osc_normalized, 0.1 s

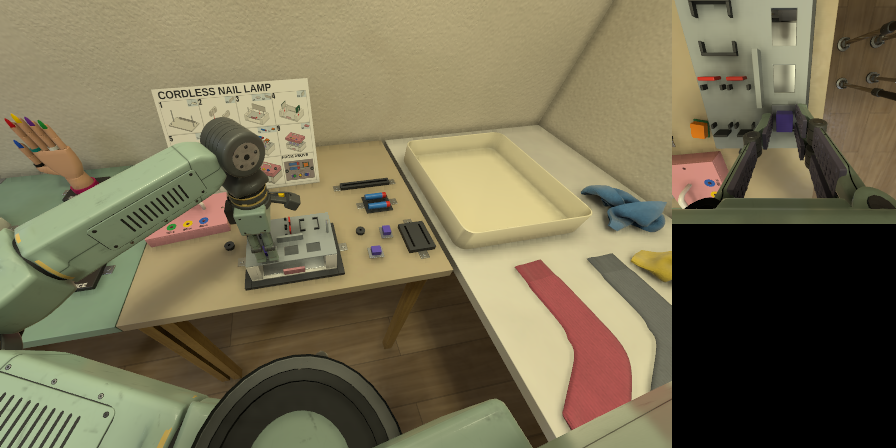R 595 13 92, 0 0 -100, -99 15 0, 28. Base. Camera 230 -25 546, 63 -21 -75, -31 -95 0

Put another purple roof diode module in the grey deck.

[0.000, 0.000, 0.056, 0.000, 0.000, 0.000, 0.53, 0.000, 0.000, 0.000]
